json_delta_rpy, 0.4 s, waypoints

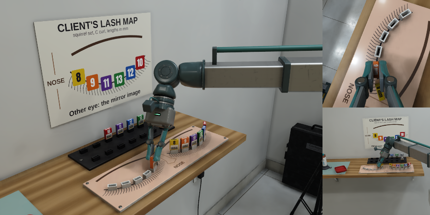R 702 560 44, -21 48 -85, 92 38 0, 8. Camera 215 1049 461, 63 -68 -37, -73 -68 -1

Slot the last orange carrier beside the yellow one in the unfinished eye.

{"arm": {"position": {"x": 0.1, "y": -0.1, "z": -1.8}, "rotation": {"roll": -0.1, "pitch": -0.1, "yaw": 0.0}, "grip": 0.23}}
